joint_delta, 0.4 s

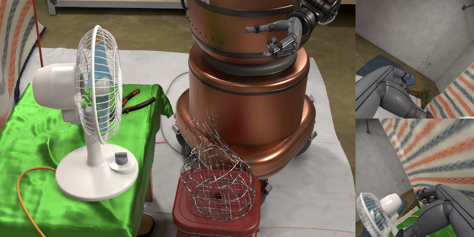R joints 33 74 20 88 79 47 -90, 540 -39 800, -13 96 -23, 99 15 9, 81, tips 13 -10 103, 18 89 104, 3 90 105, -11 90 102. L joints 88 49 8 131 -54 -88 69, 283 488 840, 98 -16 -9, -16 -98 8, 60, tips 13 10 103, 13 -88 104, 5 -37 63, -9 -33 58. Torso joints 70. Camera 823 1322 1367, -32 -74 -59, -91 41 -2

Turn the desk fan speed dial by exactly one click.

L464532488480510513423470t500478502i500522502m500500498r500500498
